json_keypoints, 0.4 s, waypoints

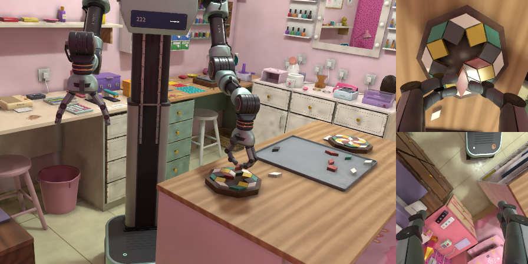R 552 -283 242, 0 0 -100, 0 100 0, 126, tips 0 -75 146, 12 74 147, -12 74 147. L 545 260 65, 0 0 -100, -79 -62 -1, 16, tips 0 18 130, 12 -14 131, -12 -15 131. Base. Camera 1734 -225 629, -91 24 -33, 23 97 8
{"right": {"points": [551.8, -282.5, 361.8, 551.7, -355.7, 241.9, 551.5, -209.6, 241.7], "thumb": [0.0, -74.9, 145.6], "index": [11.5, 73.7, 146.7], "middle": [-11.5, 73.7, 146.7]}, "left": {"points": [544.0, 259.5, 184.6, 530.5, 248.7, 64.5, 558.7, 270.8, 64.7], "thumb": [0.0, 18.5, 130.3], "index": [11.5, -14.3, 130.7], "middle": [-11.5, -14.6, 130.7]}, "base": [0.0, 0.0, 0.000]}

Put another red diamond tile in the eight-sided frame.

{"right": {"points": [552.9, -283.0, 361.4, 552.6, -356.1, 241.5, 552.5, -210.0, 241.4], "index": [11.5, 73.6, 146.7], "middle": [-11.5, 73.6, 146.8]}, "left": {"points": [545.1, 260.2, 183.2, 537.3, 254.0, 63.2, 553.8, 266.9, 63.3], "thumb": [0.0, 9.7, 125.6], "index": [11.5, -7.5, 127.5], "middle": [-11.5, -8.2, 127.6]}}
